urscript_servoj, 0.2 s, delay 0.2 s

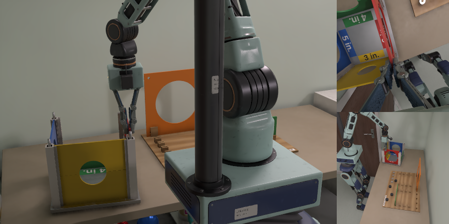R joints -9 19 19 120 -10 42 43, 396 171 226, 0 -1 -100, -16 -99 1, 4. Torso joints 438. Base. Camera -786 460 696, 89 -31 -33, -34 -94 -2
servoj([-0.1549, 0.3340, 0.3312, 2.0940, -0.1717, 0.7401, 0.7537])
rq_move(247)
set_torso([0.438])
set_base([0.000, 0.000, 0.0000])

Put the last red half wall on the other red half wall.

servoj([-0.1730, 0.3883, 0.3107, 2.1113, -0.2035, 0.6686, 0.7788])
rq_move(255)
